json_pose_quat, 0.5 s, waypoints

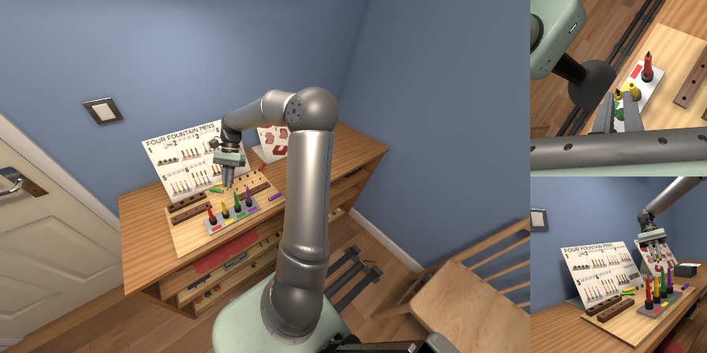R 449 -9 196, -46 42 -78, 79 60 -14, 11. Base. Camera 1 107 690, 59 -37 -71, -53 -85 0
{"arm": {"position": [0.449, -0.009, 0.196], "rotation": [0.320, -0.439, -0.835, -0.083], "gripper": 0.011}, "base": [0.000, 0.000, 0.000]}

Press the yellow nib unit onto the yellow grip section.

{"arm": {"position": [0.444, 0.021, 0.158], "rotation": [0.353, -0.355, -0.853, -0.146], "gripper": 0.000}, "base": [0.000, 0.001, 0.000]}
